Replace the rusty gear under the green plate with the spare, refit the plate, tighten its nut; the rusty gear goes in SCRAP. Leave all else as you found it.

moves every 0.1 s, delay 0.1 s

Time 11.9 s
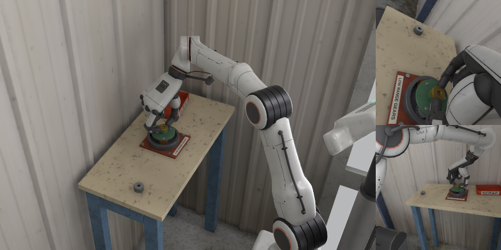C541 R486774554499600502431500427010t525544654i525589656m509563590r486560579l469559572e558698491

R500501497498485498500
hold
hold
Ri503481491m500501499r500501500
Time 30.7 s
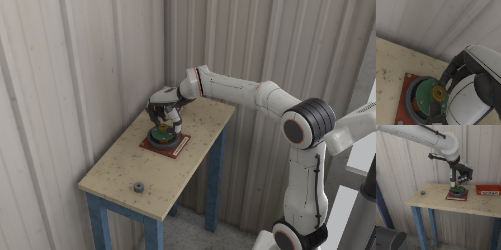C541 R488774554500600498432501574021t524537655i524596657m509562606r486557594l469556584e576682456

R501499499501523499500
R501498499501524500500
R500498499501525500500
R500499499501524499500
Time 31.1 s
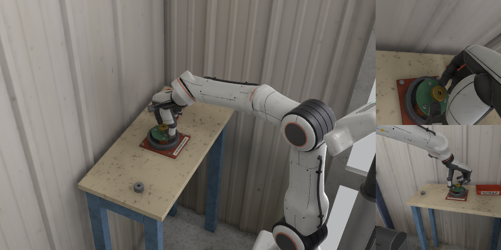C541 R488774553499600499463501593020t524537655i524596657m509562606r486557594l470555584e576681454

R500499499500529499500
R501499499500537499500
R500499500500542499500
R500500499500545498500
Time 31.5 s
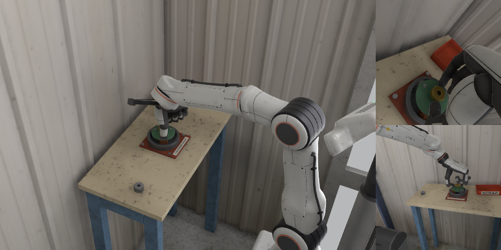C541 R488774553498600499520501598020t524537655i524596657m509562606r486557594l470555584e567683459

R500500499500543498500
R499500499500537499500
R500500499499528499500
R500500499499514499500
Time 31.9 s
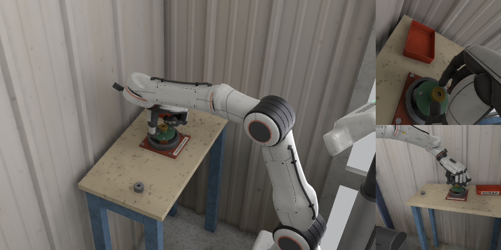C541 R488774553498600501566501575020t524537655i524596657m509562606r486557594l470555584e556688465

R500500499499504499500
hold
R501499500
Rt500504500i500496500
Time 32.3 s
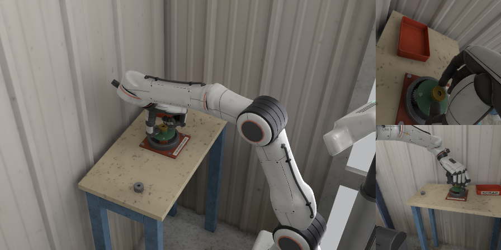C541 R488774553499600500571501570020t524537655i524596657m509562606r486557594l470555584e552690468

Rt501509500i501490500
Rt500503499i500497499m500500499
Rt501510496i501491496m500500496r500501497l500500498
Rt502517492i503485491m500499495r500500496l501500496
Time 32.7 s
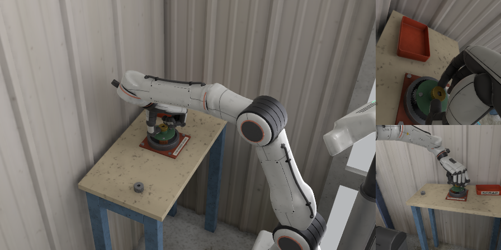C541 R488774553500600500571501570013t524541655i525591657m509562605r486557594l470555584e552690468

Rt503522490i504480490m500500495r500500496
R501498500500496500500t502520491m500500495r500500496l501501496
R502498501500485500500t502521491i504480491m500500495r500500496l501501496
R502498501500473500500m500500496r500500496
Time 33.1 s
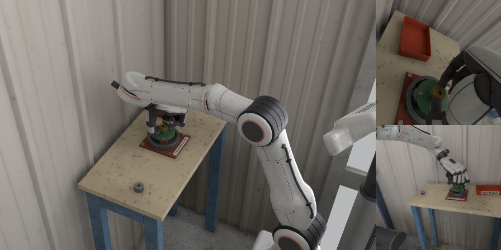C541 R488774552500600499564500577009t524544654i526589655m509562598r486557588l470556579e554689466

R501498501500463501500m500500496r500501496l500501497
R501498502500457501500m500500496r500501496l500501497
R501498502501455501500
R501498501501457501500m500501496r499501496l500501497
